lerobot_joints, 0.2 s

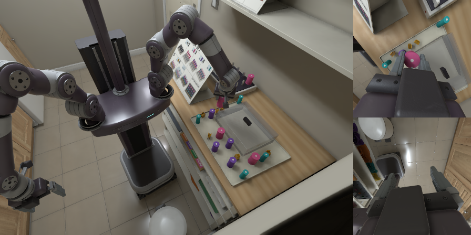R joints 43 16 15 109 0 40 -43, 322 -433 143, 0 0 -100, 0 -100 0, 94. L joints 35 3 27 109 -32 49 121, 267 438 171, -27 29 -92, 74 68 0, 39. Torso joints 718. Base. Camera 705 -101 840, -53 31 -79, 51 86 0
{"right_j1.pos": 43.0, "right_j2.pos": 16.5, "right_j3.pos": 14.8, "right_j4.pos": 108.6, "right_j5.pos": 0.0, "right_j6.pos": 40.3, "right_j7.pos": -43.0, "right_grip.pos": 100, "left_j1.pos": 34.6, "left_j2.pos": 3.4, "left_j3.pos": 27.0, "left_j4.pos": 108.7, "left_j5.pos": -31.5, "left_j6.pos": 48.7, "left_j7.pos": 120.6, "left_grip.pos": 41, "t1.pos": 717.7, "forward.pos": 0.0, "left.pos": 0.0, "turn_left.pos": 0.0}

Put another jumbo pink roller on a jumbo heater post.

{"right_j1.pos": 42.9, "right_j2.pos": 16.5, "right_j3.pos": 14.8, "right_j4.pos": 108.6, "right_j5.pos": 0.0, "right_j6.pos": 40.2, "right_j7.pos": -42.9, "right_grip.pos": 100, "left_j1.pos": 43.7, "left_j2.pos": 3.8, "left_j3.pos": 26.8, "left_j4.pos": 108.3, "left_j5.pos": -36.0, "left_j6.pos": 43.2, "left_j7.pos": 109.2, "left_grip.pos": 0, "t1.pos": 717.8, "forward.pos": 0.0, "left.pos": 0.0, "turn_left.pos": 0.0}
